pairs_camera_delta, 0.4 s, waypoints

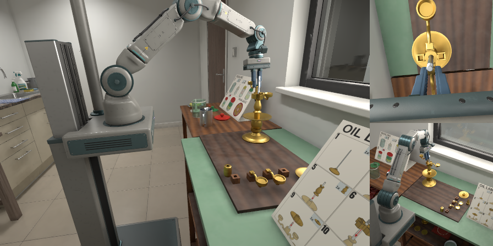R 342 -182 910, 8 98 16, -99 9 -9, 13. Base. Camera 422, -6 -94 -32

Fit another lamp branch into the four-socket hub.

position x=+0 y=+10 z=+5 rotation rx=+0.1 ry=+0.0 rz=+0.0 grip=-13 | base forward=+0 left=+0 turn_left=+0.0
